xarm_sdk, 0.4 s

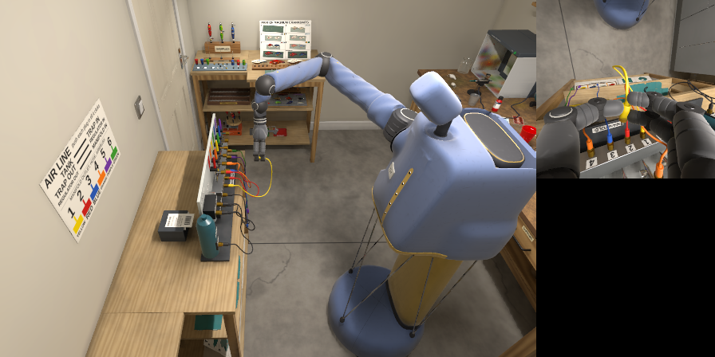R 676 -329 1011, 0 34 -94, 10 93 34, 4, tips 0 -14 158, 15 11 159, -15 13 160. Base. Camera 656 935 2076, -1 -73 -69, -100 1 0
arm.set_servo_cartesian([676.4, -328.9, 1011.0, 160.0, -2.0, 174.6])
arm.set_gripper_position(21)
arm.move_thumb(0.0, -14.2, 157.6)
arm.move_index(15.2, 11.2, 159.4)
arm.move_middle(-15.2, 13.0, 160.1)
base.move(0.0, 0.0, 0.0)

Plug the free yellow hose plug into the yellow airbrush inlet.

arm.set_servo_cartesian([700.9, -332.8, 1034.0, 171.4, -1.3, 180.8])
arm.set_gripper_position(0)
arm.move_thumb(0.0, 1.6, 147.6)
arm.move_index(15.2, -2.0, 152.0)
arm.move_middle(-15.2, -2.7, 151.3)
base.move(0.1, 0.0, 0.1)
